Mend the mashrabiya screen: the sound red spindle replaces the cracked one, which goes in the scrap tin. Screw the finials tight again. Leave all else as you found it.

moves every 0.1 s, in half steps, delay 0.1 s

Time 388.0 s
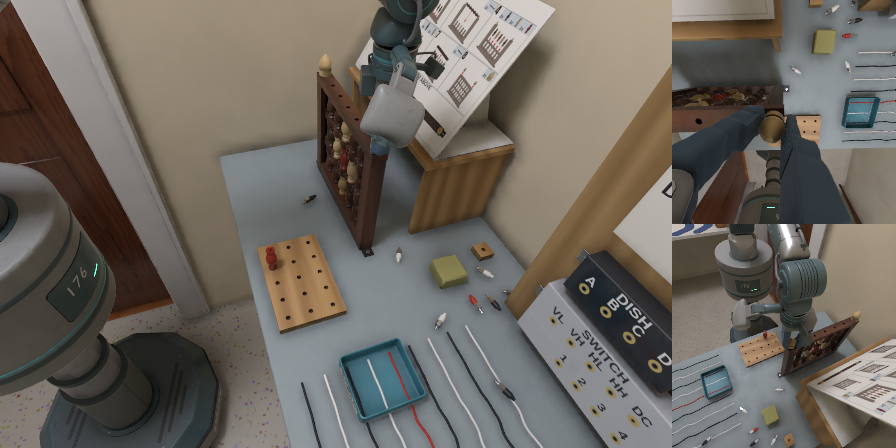C548 R522602387500600500504500400026e433513365

R499494498501500497514
hold
hold
R497498499500502500500
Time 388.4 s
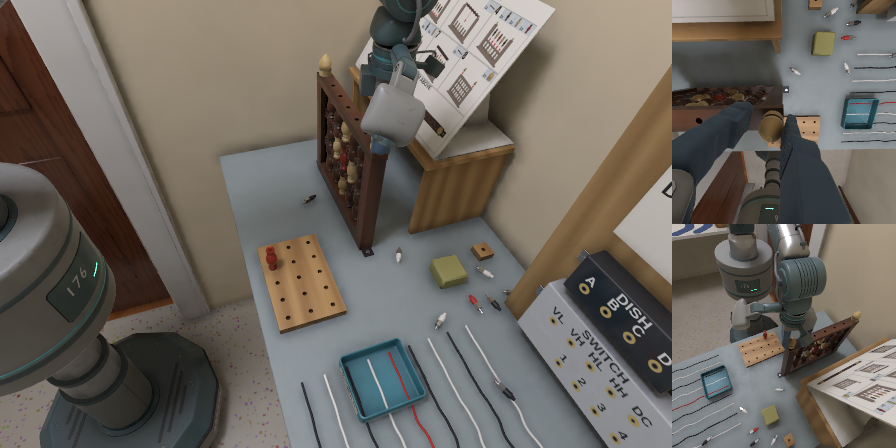C548 R523602386501600500504500400040e433513365

R495498498500514500500
R491498495500536500500
R487496495500564500500
R484496498500590500500
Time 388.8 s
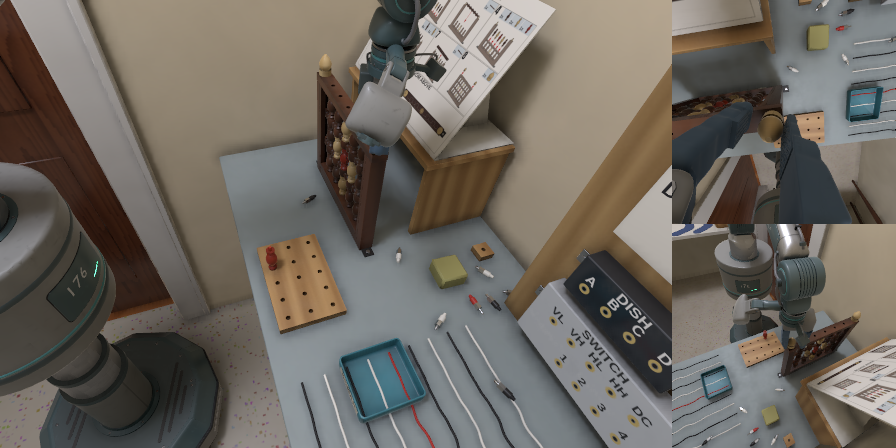C548 R522602386500600500479500402040e432512365

R483498505500604500500
R484498509500610500500
R485498511500610500500
R488496514500608500500
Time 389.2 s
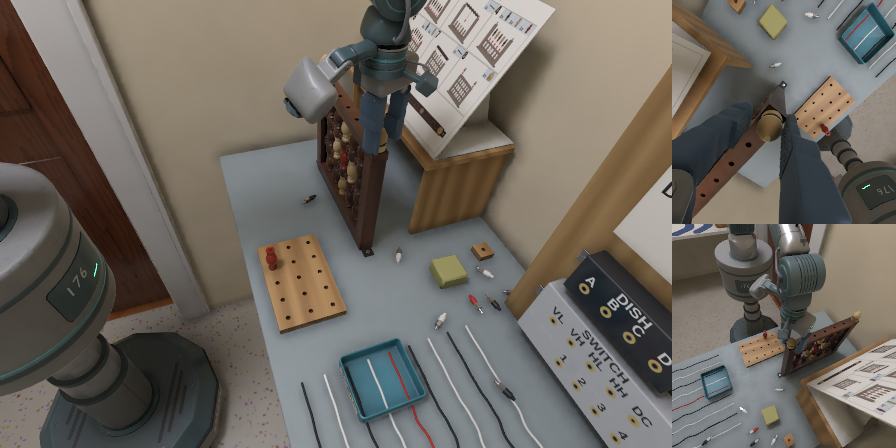C548 R519602388500600500416500446040e430509365

R493496514500608500500
R495498515500608500500
R499498513500608500500
R502496514500610500500
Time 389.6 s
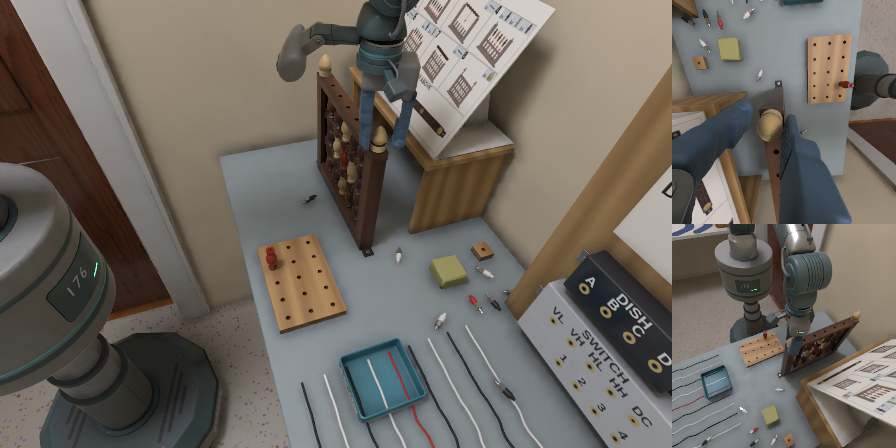C548 R518602391500600499402500521040e430510367

R505496513502610499500
R507498512501608497500
R510498509499608498500
R511498506500608500500
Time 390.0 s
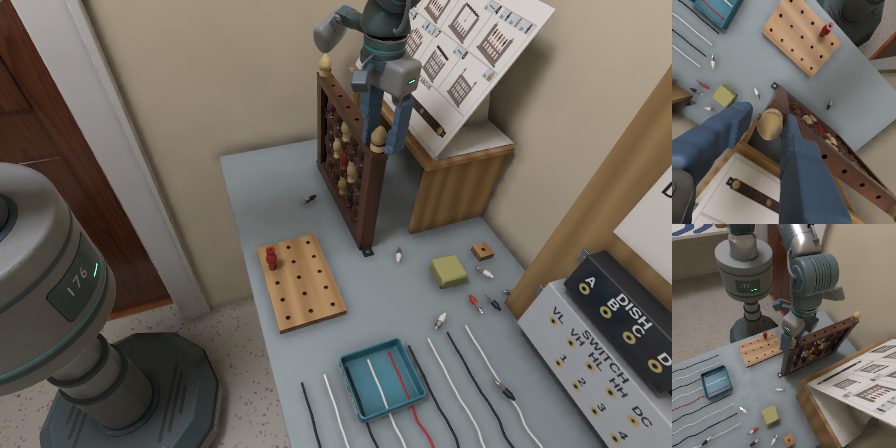C548 R520602394500600499447501585040e432513369

R514498503501608497500
R513498499501608497500
R512496497499608498500
R513496495499610498500
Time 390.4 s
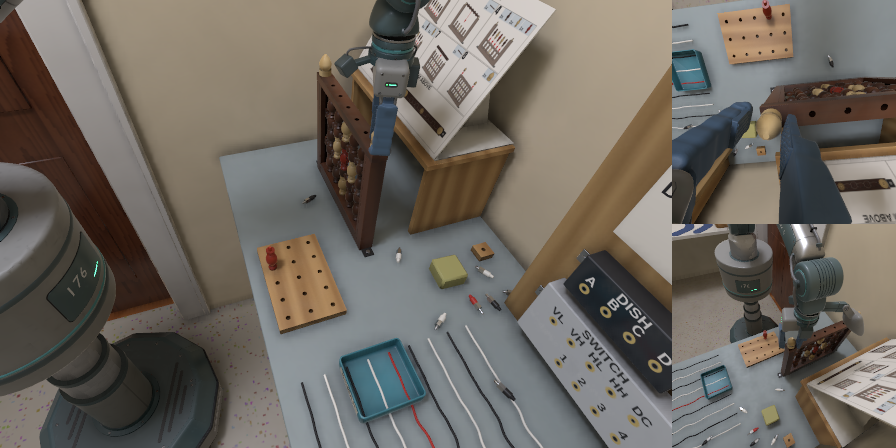C548 R523602394500600500524500597040e434516369

R513498490499610498500
R512498486501608497500
R509496485499608498500
R504496483499608498500
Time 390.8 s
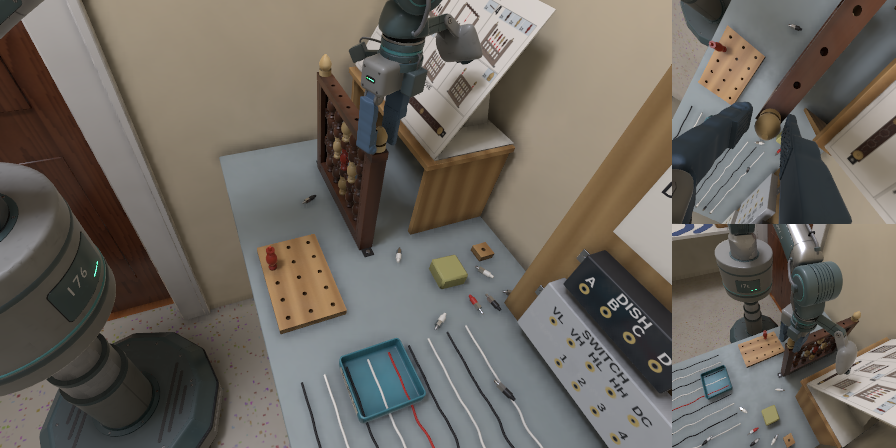C548 R526602392500600500586500550040e436518368

R500498485499598498500
R494498485499578498500
R492496490499552498460
R494496496
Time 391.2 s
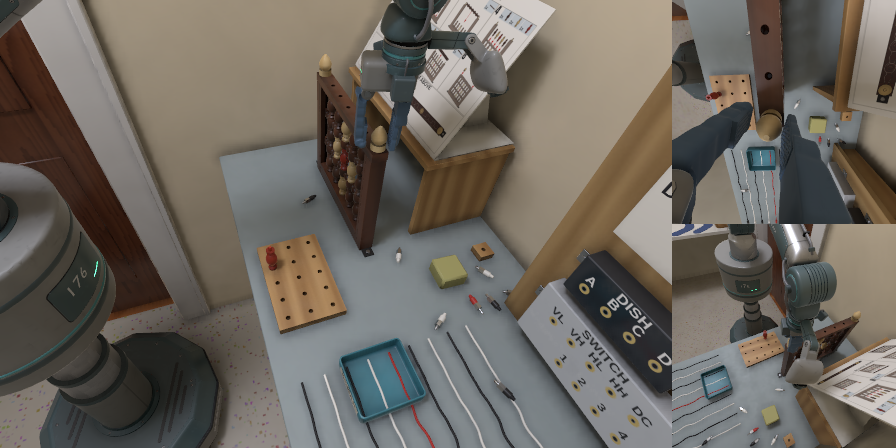C548 R526602390500600500600500494040e435517367

R496498500500504500500
hold
hold
hold
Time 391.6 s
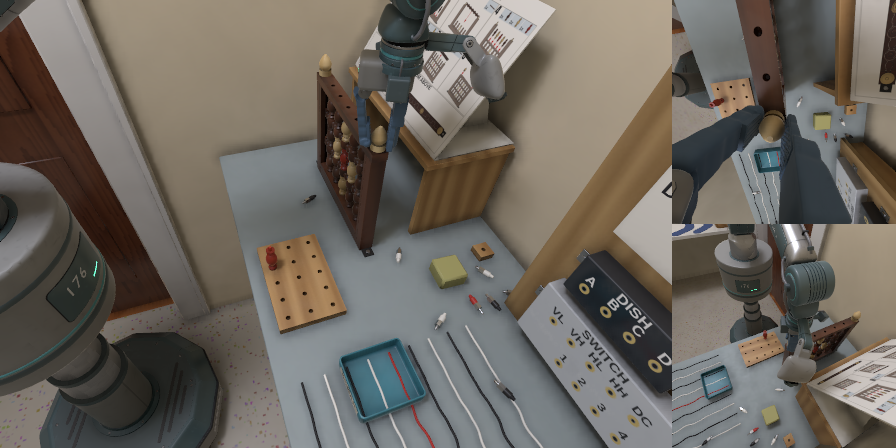C548 R526602390500600500600500492026e435517367

R500494500500486500500
R500494504500464500500
R499494507500436500500
R498494510501410502500
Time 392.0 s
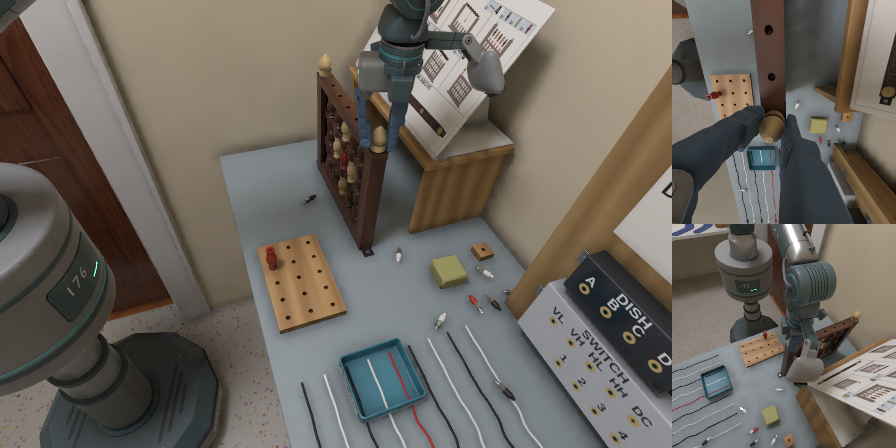C548 R526602391500600499599500516026e435517367

R496494510501394502500
R493492509503390501500
R490492508503388501500
R490492506501388502500
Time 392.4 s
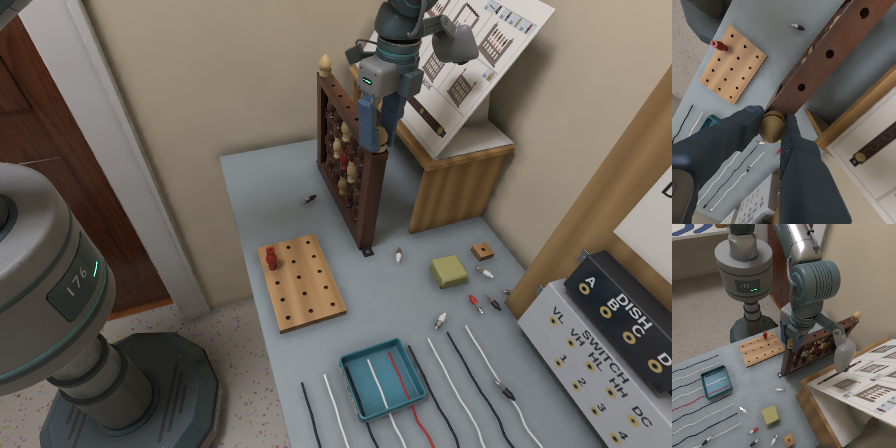C548 R524603393501600499559500581026e434516368

R488492503501390502500
R487492501501390502500
R487492499501388502500
R488492496501388502500
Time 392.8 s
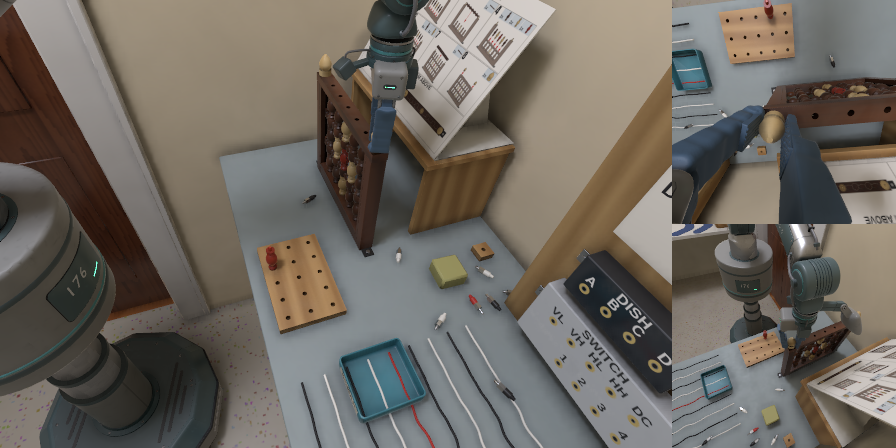C548 R522602393501600500483500599026e432513368

R489492494501388502500
R490492491501390502500
R491492489498390501500
R493492488498388501500
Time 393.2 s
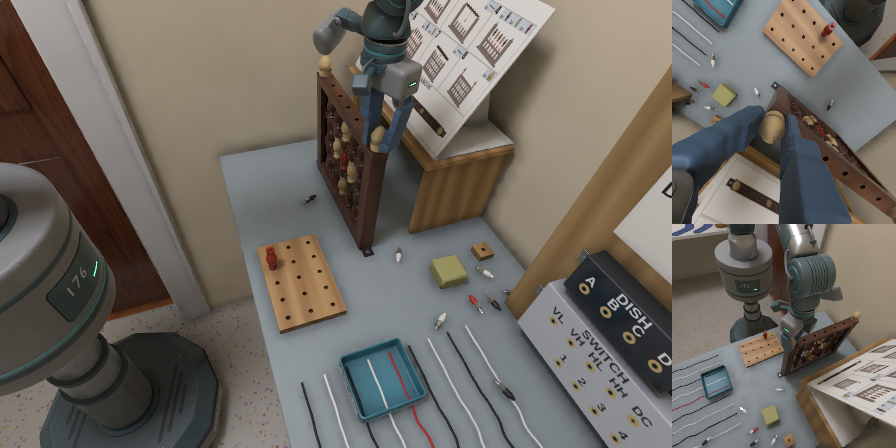C548 R519602392500600500418500557026e431511367

R495492487500388500500
R498492486500390500500
R501492487498390501500
R503492486498390501500
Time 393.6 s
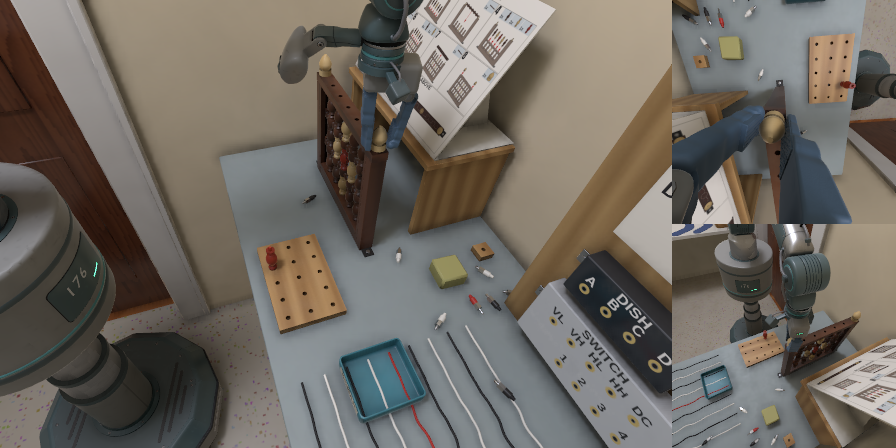C548 R519602389500600500402500481026e430510366

R505492487500388500500
R506494489500390500500
R509496490500390500500
R510494492499392498500
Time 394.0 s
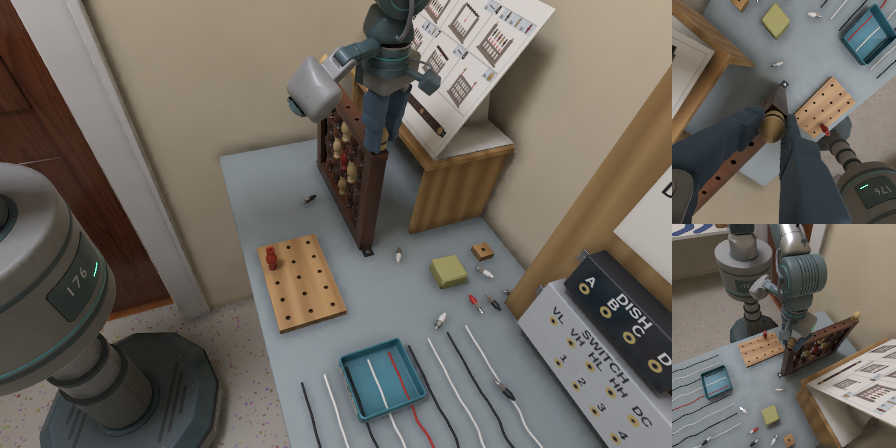C548 R521602387499600500446500416026e432511365

R508494494499402498500
R507494497499422498500
R506496498500448500500
R501496497502476499500
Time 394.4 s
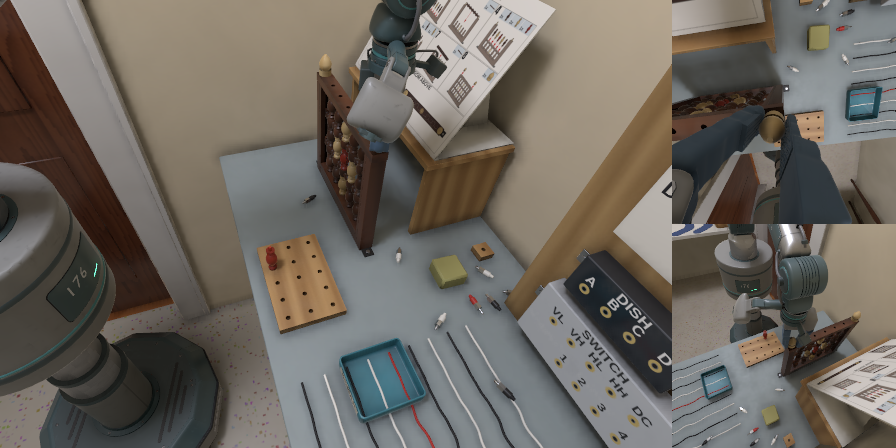C548 R522601387500600499501499400026e433513365

hold
hold
R497480499
R493466499
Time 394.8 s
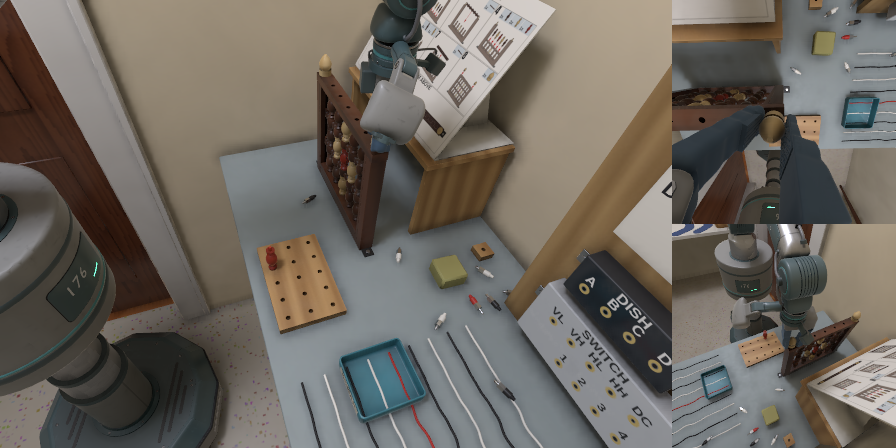C548 R523600387500600500504500400026e432512365

R472462501500504500500
R448470504500510500500
R417486508500522500500
R399504512498534501500
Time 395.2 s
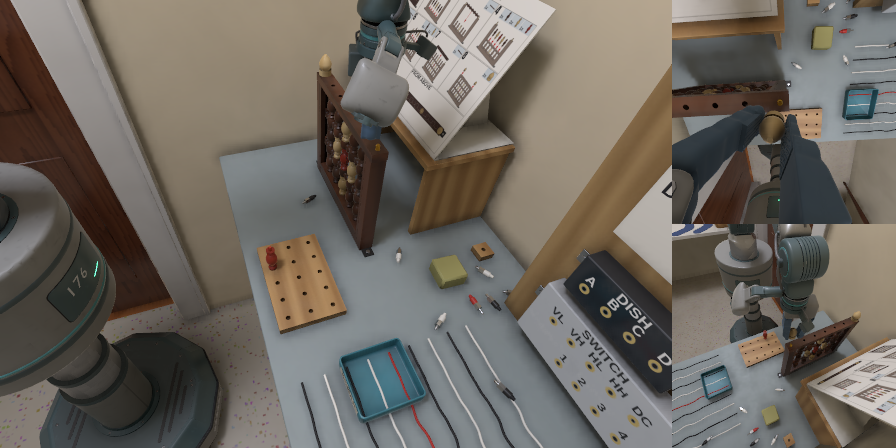C548 R513595388501600500495500400026e424503364

R397532512498542501500
R407556510501544502500
R419576508501544502500
R426582505501546502500
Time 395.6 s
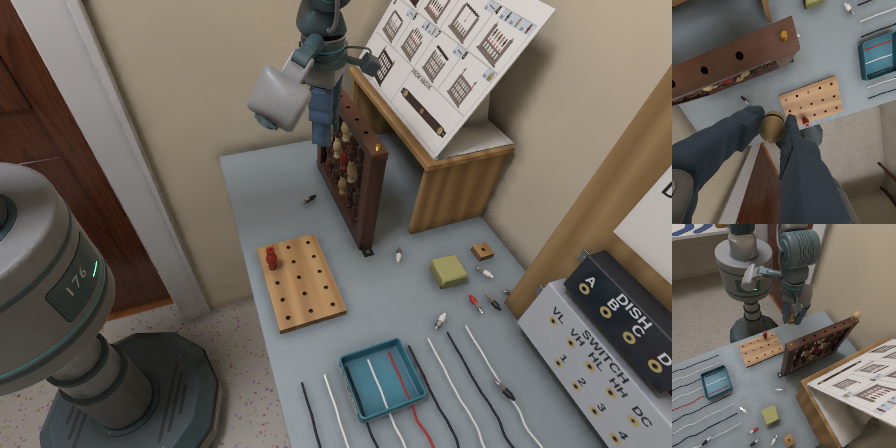C548 R494606390501600500464500407026e414494365

R429584506501546502500
R428584508500544500500
R427584506500544500500
R429584506500546500500
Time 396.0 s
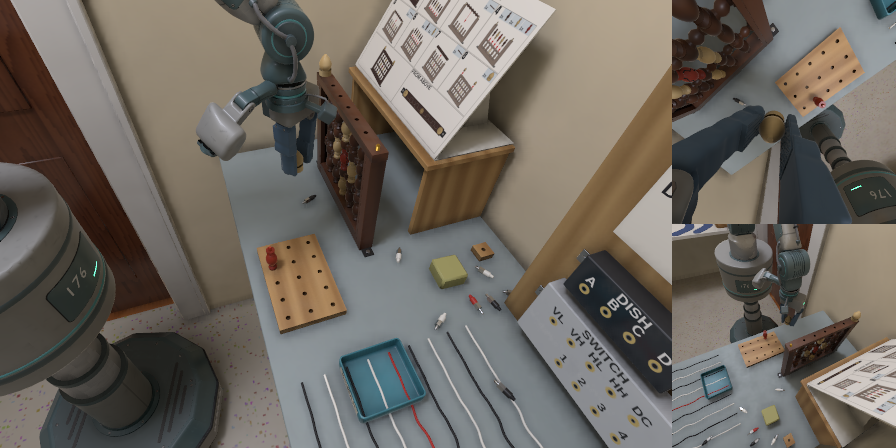C548 R479624392501600500435500424026e413495368

R429584506500546500500
R430586508500546500500
R430586508500544500500
R431586507501542502500
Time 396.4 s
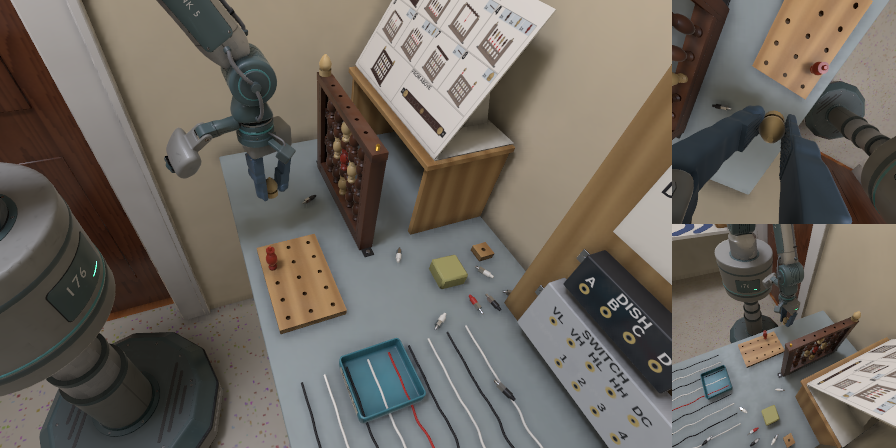C548 R465643394501600499414500450026e417499373

R441592505501534502500
R456596503500524500500
R474594500502512499500
R488584498
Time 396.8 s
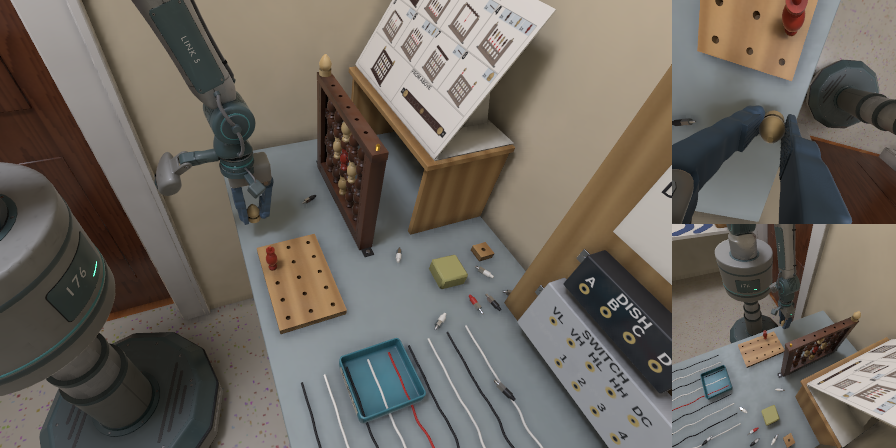C548 R456663395500600499406500466026e425510380

R497560497
R499532498500500500500
R499510498
hold
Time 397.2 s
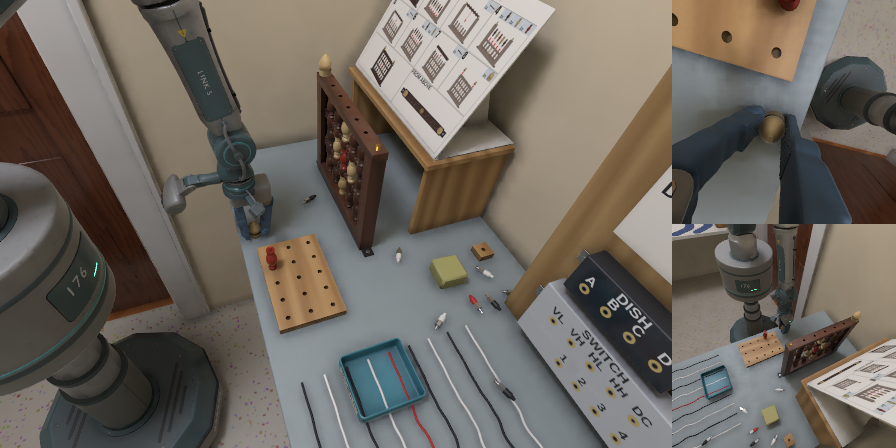C548 R455672395500600500406500467026e430517383

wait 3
R497498499500500500514
hold
hold
R497494499
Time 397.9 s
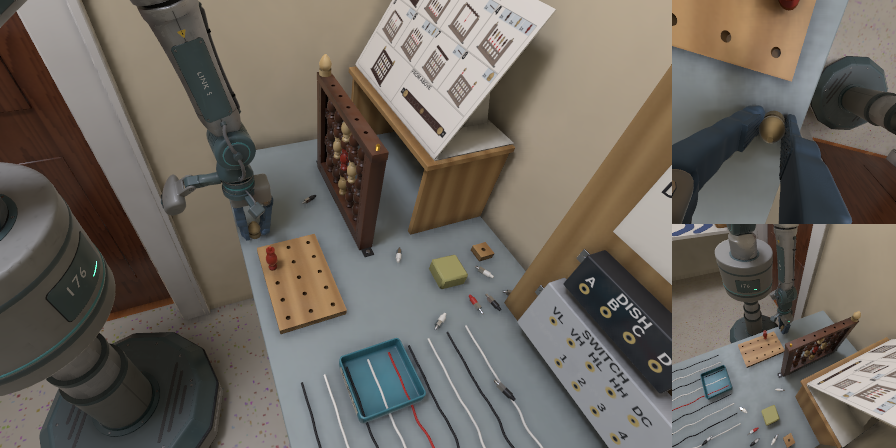C548 R455672395500600500406500467032e430517383

R497484497
R494464496
R494436496
R499412503
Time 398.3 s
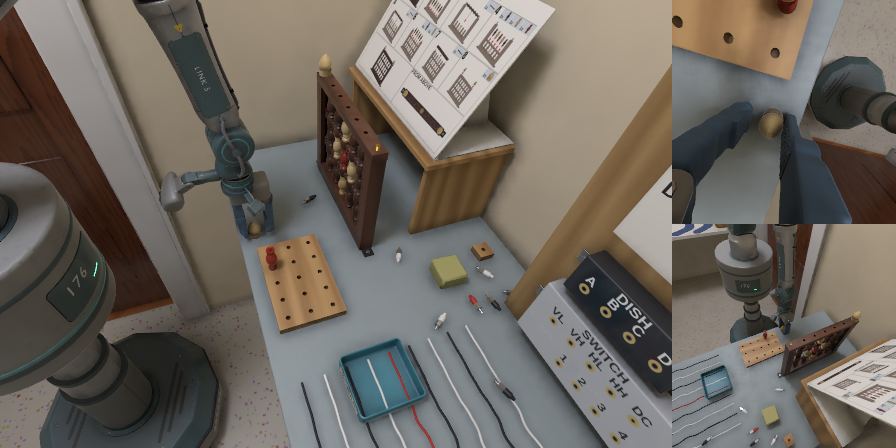C548 R455668395500600500406500467040e426511381

R510402520500502500500
R522404538500506500500
R532410552500510500500
R535414557500512500500
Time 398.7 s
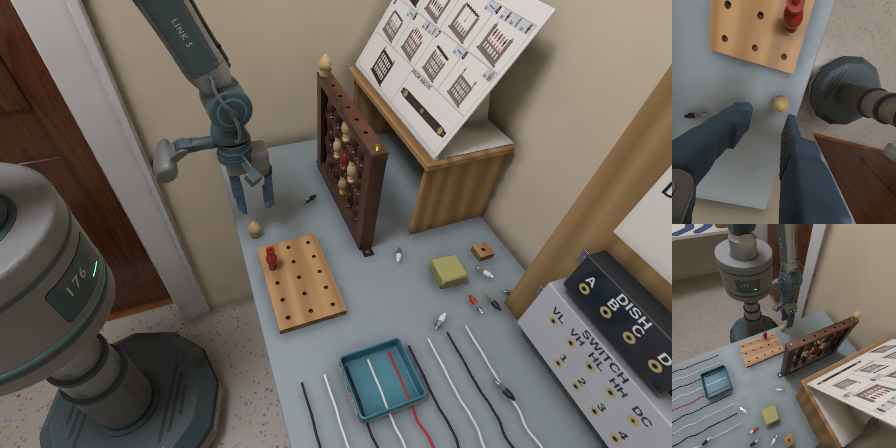C548 R458648400501600500405501469040e415500379

R535416559500514500500
R536416561500514500500
R535414559500512500500
R535414559500512500500
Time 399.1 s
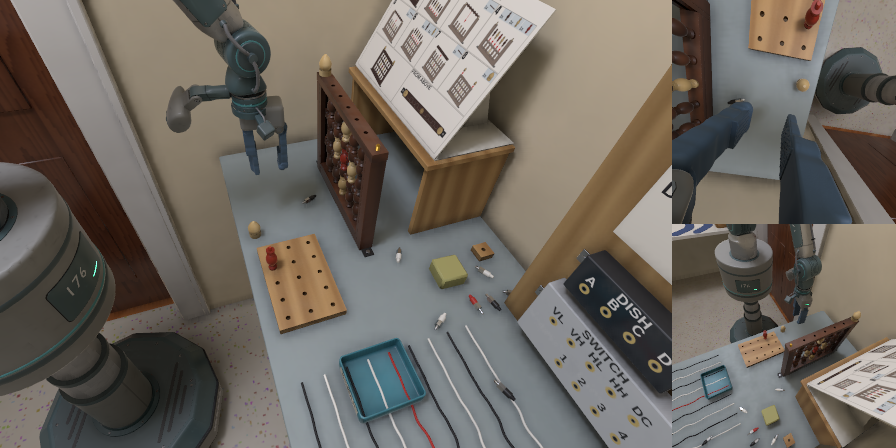C548 R465631413500600499402500479040e409496380

R535416559502512499500
R535416559502512499500
R537416558500512500500
R537416558500514500500
